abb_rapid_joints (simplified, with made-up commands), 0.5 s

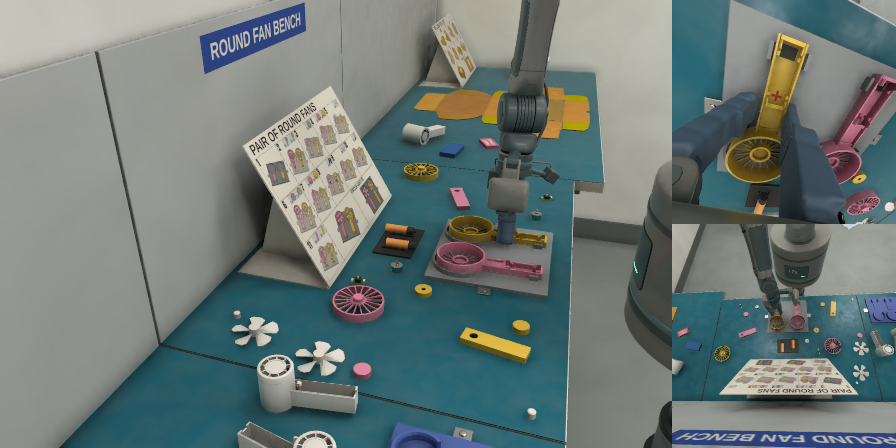R joints 16 48 128 49 9 -72, 406 -76 22, -1 13 -99, -14 98 13, 34. Torso joints 256. Base. Camera 203 977 594, 43 -77 -46, -88 -47 -3
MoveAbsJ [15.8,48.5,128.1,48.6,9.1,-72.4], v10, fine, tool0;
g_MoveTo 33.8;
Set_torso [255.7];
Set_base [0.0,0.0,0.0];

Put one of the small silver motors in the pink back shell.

MoveAbsJ [15.3,44.9,129.0,40.4,11.4,-63.7], v80, fine, tool0;
g_MoveTo 32.3;
Set_base [0.0,0.1,0.0];
